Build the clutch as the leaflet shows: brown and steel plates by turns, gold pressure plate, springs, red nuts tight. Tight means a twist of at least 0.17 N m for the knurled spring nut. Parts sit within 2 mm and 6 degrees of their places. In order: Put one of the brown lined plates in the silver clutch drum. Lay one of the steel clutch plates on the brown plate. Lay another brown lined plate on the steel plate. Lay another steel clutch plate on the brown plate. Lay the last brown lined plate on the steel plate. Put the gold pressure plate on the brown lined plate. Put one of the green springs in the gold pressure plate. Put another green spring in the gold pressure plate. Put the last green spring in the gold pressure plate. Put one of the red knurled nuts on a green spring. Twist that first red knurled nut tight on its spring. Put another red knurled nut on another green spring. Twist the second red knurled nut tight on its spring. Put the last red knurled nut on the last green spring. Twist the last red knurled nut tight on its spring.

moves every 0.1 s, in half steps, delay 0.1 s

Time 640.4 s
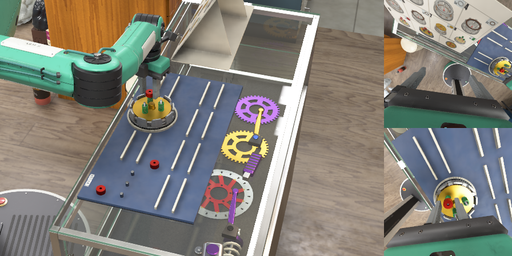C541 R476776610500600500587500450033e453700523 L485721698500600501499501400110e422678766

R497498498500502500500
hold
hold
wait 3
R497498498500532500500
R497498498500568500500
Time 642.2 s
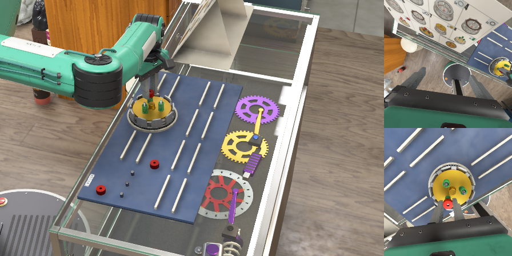C541 R476776610500600500420500440022e453700523 L485721698500600501500501400110e422678766

R498498499500610500500
R498498499503610499500e500502500
R498498499503612499500
R498498499500612500500
R498498499500612500500
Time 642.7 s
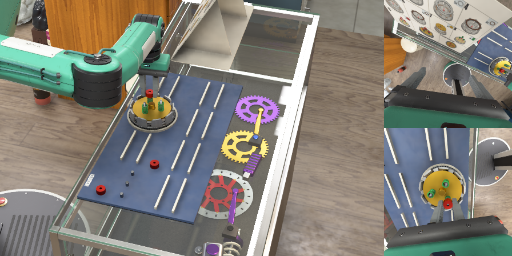C541 R476776610500600500408500539022e453701523 L485721698500600501499501400110e422678766

R498498499500612500500e500500500
R498498499500610500500 Le505498496
R498498499500610500500
R498498499500612500500
R498498499500608500500
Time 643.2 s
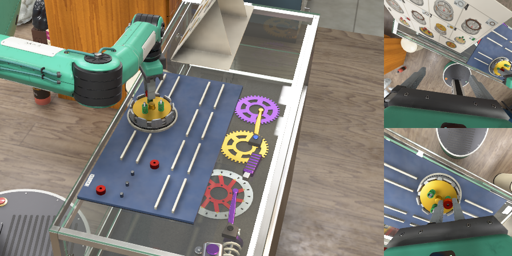C541 R476776610500600500476500597022e453700523 L485721698500600501499501400110e422677766

R498498499502588501500
R498498499501566498500
R498498499501536498500
R498498499500514500500
hold
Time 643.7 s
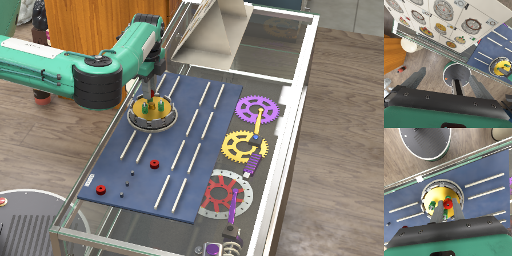C541 R476776610500600500544500590023e453701523 L485721698500600501500501400110e422677766

hold
R497498498500536500500
R497498498500570500500e499498497
R498498499500582500500
R498498499500580500500
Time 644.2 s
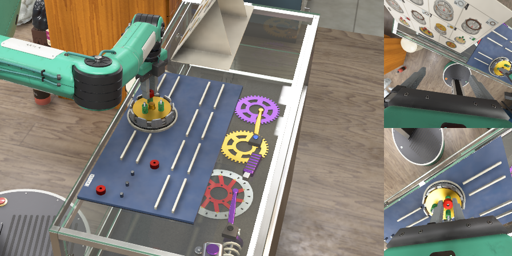C541 R476776611500600500571500570022e453701523 L485721699500600501500501400110e422678766

R499498497501568498500
R499498497501550498518
R497498498502530501500
hold
R498500499500502500500
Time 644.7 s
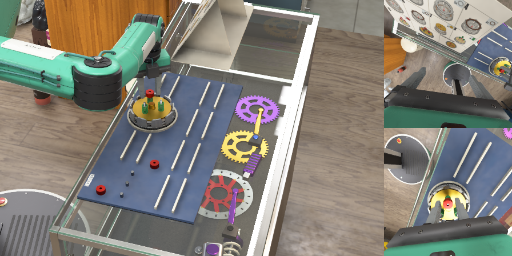C541 R476776610500600500595500532040e453702522 L485721698500600501500501400110e422678766

hold
hold
hold
R497498498500478500500
R497498498500454500500e502494504
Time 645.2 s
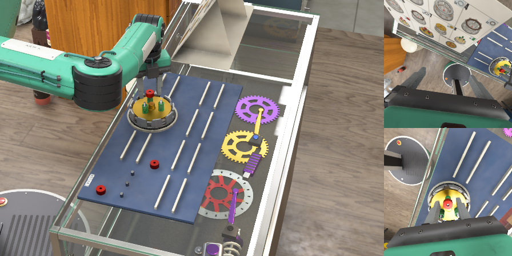C541 R476776611500600500594500533040e453702522 L485721698500600501500501400110e422678766

R497498498500436500500 Le506498497
R498498499501426498500
R497500498500422500500
R499494497500426500500
R498498499500438500500e500494500
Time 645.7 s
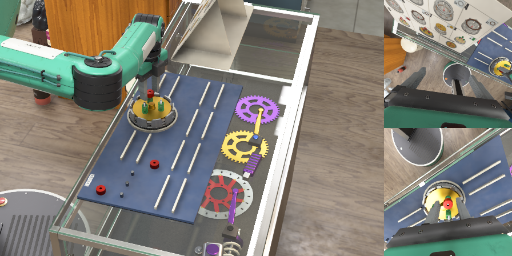C541 R476776610500600500556500583040e453702522 L485721698500600501500501400110e422677766

R498496499501456498500 Le505500496
R498492499500476500500
R498488499500492500500
R497486498
R498478496501498498497
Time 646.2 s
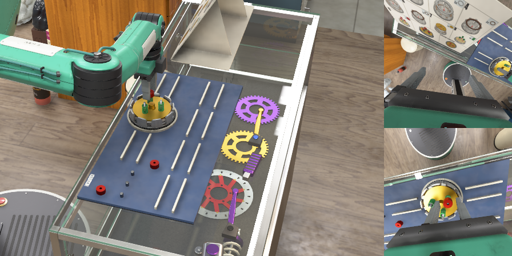C541 R476774611500600500531500595040e453699523 L485721698500600501500501400110e422677766

R498478495500486500500
R498480492500472500500
R496488486500466500500
R496494479500464500500
R495498472500464500500
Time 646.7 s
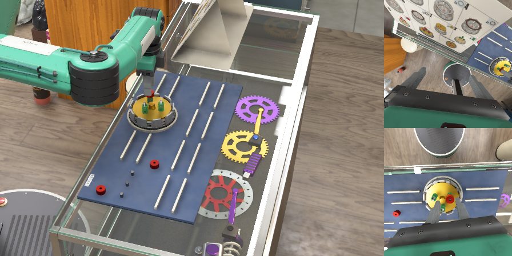C541 R476770608500600500510500599037e452697521 L485721699500600501500501400110e422677766

R494498467500464500500
R493498459500464500500
R493498455500464500500
R493498448498464499500
R492500445498464499500
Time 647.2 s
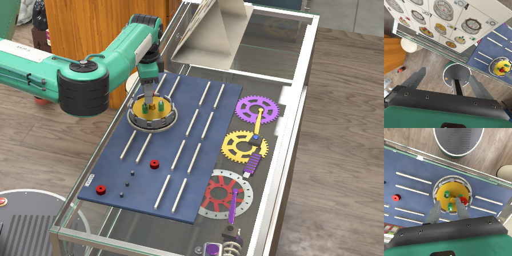C541 R475770598500600500476500597037e448698513 L485721698500600501500501400110e422677766

R491500442500464500500
R491498442500464500500
R491498442500464500500
R491500442500464500500
R493502443500466500500
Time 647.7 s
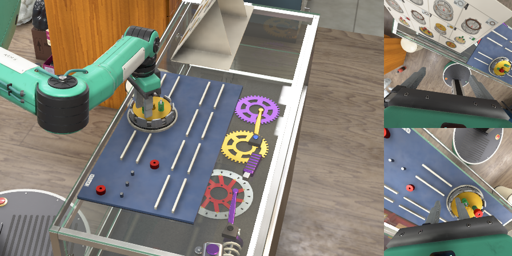C541 R473770583500600500445500584037e439698500 L485721698500600501500501400110e422677766

R492504445500466500500
R490506444500464500500e464498466
R491506442500464500500
R493508443500464500500
R492510445498464499500
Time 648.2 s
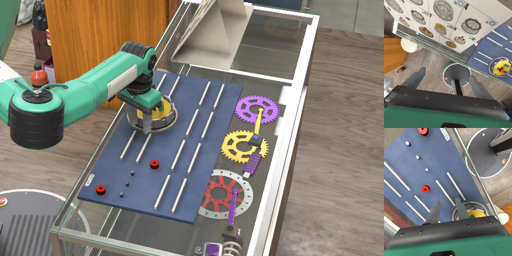C541 R472772566500600501419500558037e426699487 L485721698500600501500501400110e422677766

R492510445498464499500
R491510442500464500500
R491512442500464500500
R490512444500464500500
R492510445499464502500
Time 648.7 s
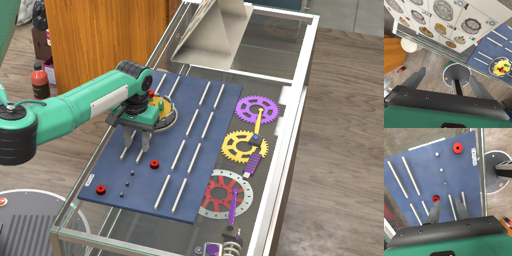C541 R470775553500600500405500531037e417701480 L485721698500600501500501400110e422677766

R492510445497464501500
R493510448498464499500
R493510452500464500500e471498486
R493508459500464500500
R495506465500464500500
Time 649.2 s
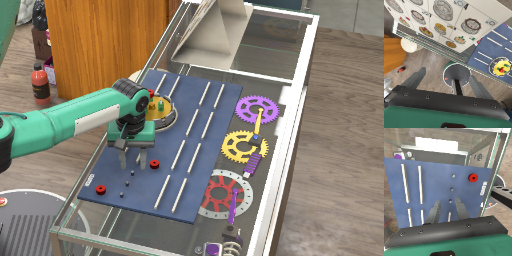C541 R469778539500600500400500497037e406702474 L485721698500600501499501400110e422677766

R495506472500464500500
R497504480498466499500
R498502487498472499500
R497500494500480500500
R497500498500490500500
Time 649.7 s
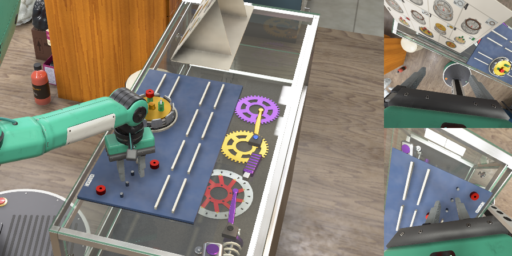C541 R469780533500600500406500466037e401702472 L485721698500600501500501400110e422677766

hold
R497498501
R497498501500500500500
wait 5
R499498502
hold
hold
hold
R503498511
R511496525
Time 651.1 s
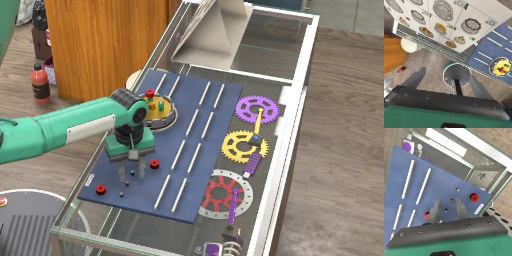C541 R469780533500600500406500465037e401702472 L485721698500600501500501400110e422677766

R527498545
R540498564
R545498571e580492545
R541498569
R531498552
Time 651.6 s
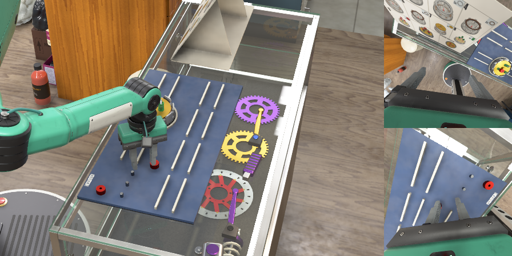C541 R478780547500600500406500465037e419701482 L485721698500600501500501400110e422677766

R516498532
R507496513
hold
hold
hold
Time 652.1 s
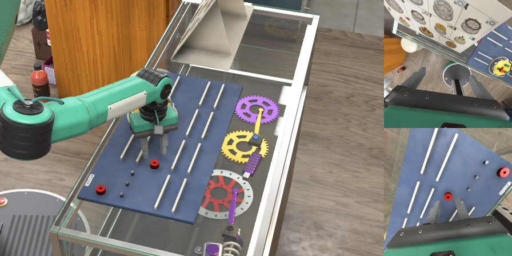C541 R482780553500600500406500465037e423701485 L485721698500600501499501400110e422677766

R497500501
hold
hold
hold
R498504499
R498512499
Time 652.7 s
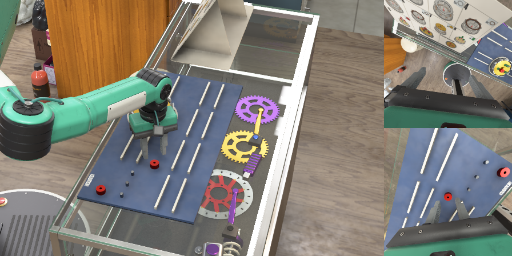C541 R482781553500600500406500465037e423702485 L485721698500600501500501400110e422677766

R498520499
R498524499
R497524498
R497522498
R497518501
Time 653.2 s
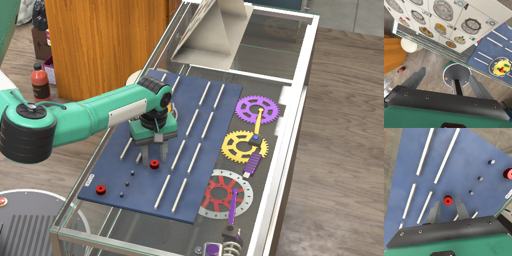C541 R482786553500600500406500465037e424704485 L485721698500600501500501400110e422677766

R497514501
hold
R498502499
R498500499500500500463
hold
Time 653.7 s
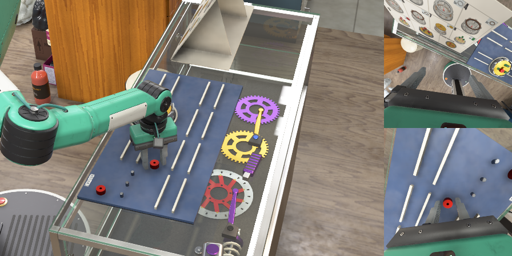C541 R482789553500600500406500465037e424705485 L485721698500600501499501400110e422677766

hold
hold
hold
hold
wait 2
R499488502
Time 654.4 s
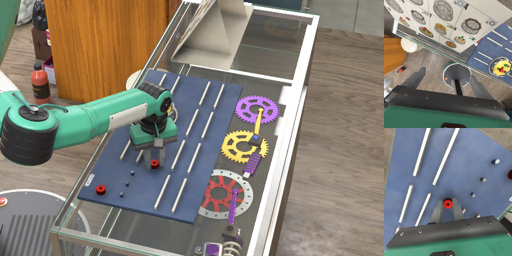C541 R482789553500600500406500465022e424705485 L485721698500600501500501400110e422677766

R498474503500498500500
R500454509500484500500
R498438520500472500500e508472507
R501430542500466500500e521468516
R502436565500464500500e539470533
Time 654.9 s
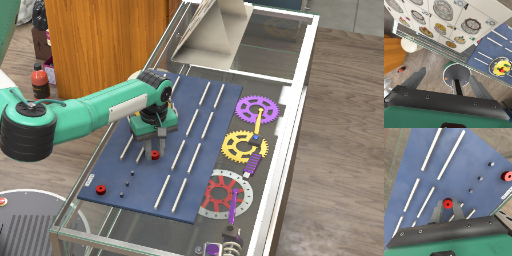C541 R482779556500600500412500452022e425700487 L485721698500600501500501400110e422677766

R504454587500464500500
R505476601500464500500
R506492607500464500500
R506498607500464500500
R503502600500464500500
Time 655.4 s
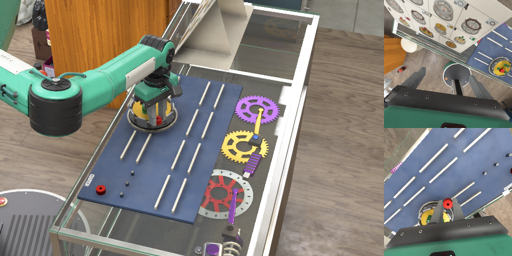C541 R483771581500600499433500425022e441697503 L485721698500600501500501400110e422677766

R502502593503464499500e551502572
R502502574503464499500
R500500553501466498500
R499500530500472500500
R499500511500480500500
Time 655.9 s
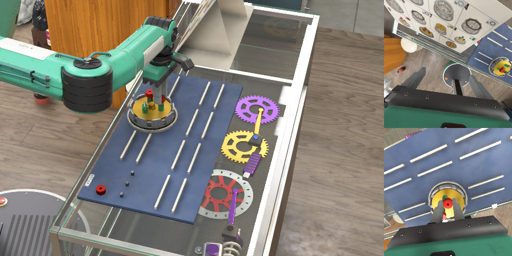C541 R484771601500600500461500408022e450698517 L485721699500600501499501400110e422677766

R499500502501490498500
R498500499501496498500
R498498496
hold
hold
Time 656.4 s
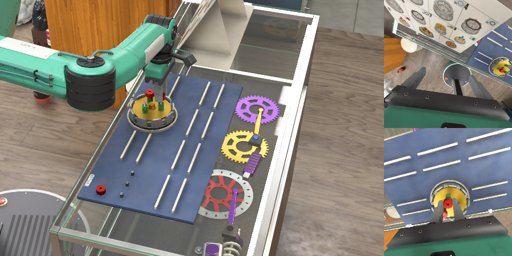C541 R484772602500600500468500405022e450698517 L485721698500600501499501400110e422677766

R498498499
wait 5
R498498496
hold
hold
hold
R497504501
R497508501
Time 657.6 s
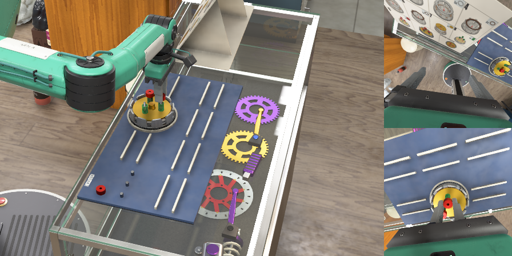C541 R484772602500600500468500405022e450698517 L485721698500600501499501400110e422677766

R498512499
R498512499
R497512498
hold
hold
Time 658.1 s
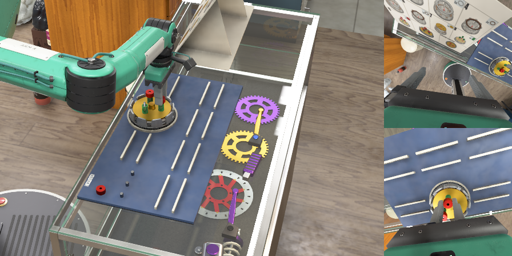C541 R484775602500600500468500405022e451700518 L485721698500600501500501400110e422677766

hold
R499500497500532500500
R499500497500564500500
R499500497500588500500e500498500
R499502497502602501500
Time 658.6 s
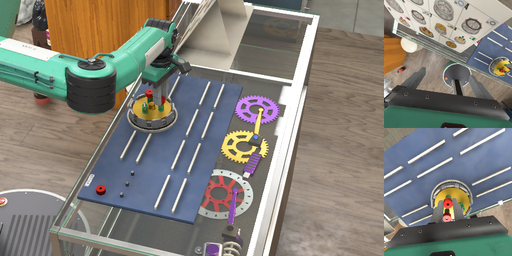C541 R484775602500600500440500420022e451700518 L485721699500600501500501400110e422677766

R498502496500608500500
R498502496500608500500
R498502496500608500500e502496504
R498500496500608500500
R498502496500608500500
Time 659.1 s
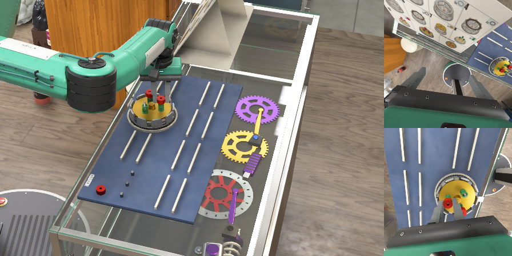C541 R484775602500600500401500516022e451699518 L485721699500600501499501400110e422677766

R498502496500608500500
R498500496500608500500e500500500
R498500496500608500500
R498500496500608500500
R498500496501608498500e500498500
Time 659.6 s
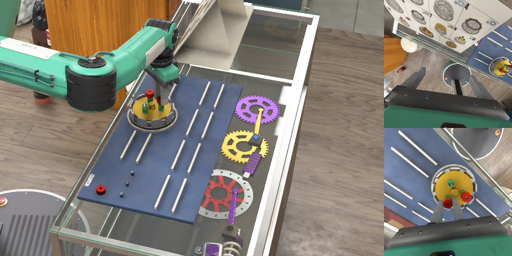C541 R485775602500600500461500592022e451699518 L485721699500600501500501400110e422677766

R498502496501608498500
R498502496500608500500
R497500498502608501500
R497500498502606501500e500498500
R497500498502606501500
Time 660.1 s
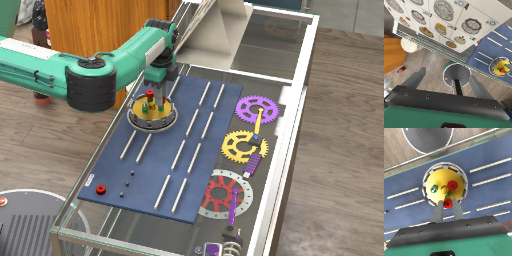C541 R485775602500600500557500582022e451699518 L485721698500600501500501400110e422677766

R497500498500608500500
R497500498500608500500
R497500498500604500500e502500504
R497500498500586500500
R498500499500558500510
